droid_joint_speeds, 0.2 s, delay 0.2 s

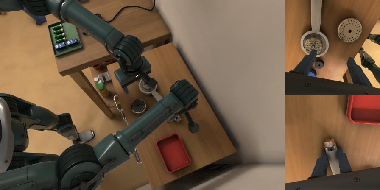R joints 62 8 -45 35 43 -87 -89, 621 -176 16, 0 2 -100, -96 -27 -1, 23. L joints 80 0 -95 57 -96 81 157, 529 -29 65, 0 0 -100, -99 -16 0, 71. Torso joints 505. Base. Camera 472 -304 636, 11 37 -92, 92 -38 -5

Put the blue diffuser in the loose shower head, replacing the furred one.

[0.00, 0.00, 0.00, 0.00, 0.00, 0.00, 0.00, 0.99, 0.01, 0.46, 0.02, 0.15, 0.02, -0.03, -0.12, 0.35, 0.000, 0.000, 0.000, 0.00]
